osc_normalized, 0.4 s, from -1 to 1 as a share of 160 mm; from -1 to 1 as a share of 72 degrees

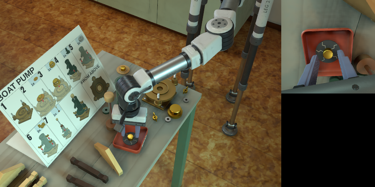R 880 -238 801, 1 1 -100, 16 -99 0, 38. Camera 1557 1 1787, -65 -19 -74, -29 96 0

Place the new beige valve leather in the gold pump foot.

[-0.084, -0.019, 0.614, 0.006, 0.002, 0.000, 0.30]
